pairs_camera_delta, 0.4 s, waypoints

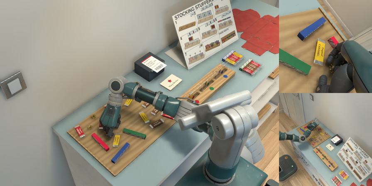R -112 174 1404, 2 69 73, -39 67 -63, 16, tips 17 25 106, 17 69 108, 6 43 74, -10 40 66, -22 39 59. Base. Camera 1149, -2 -69 -73

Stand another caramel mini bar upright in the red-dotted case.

position x=+8 y=+9 z=+4 rotation rx=+0.2 ry=-0.2 rz=+0.0 grip=-1 index index_x=+0 index_y=+0 index_z=+0 middle middle_x=+0 middle_y=+0 middle_z=-1 ring ring_x=+0 ring_y=-1 ring_z=+0 little little_x=+0 little_y=+0 little_z=+0 | base forward=-1 left=+0 turn_left=+0.0
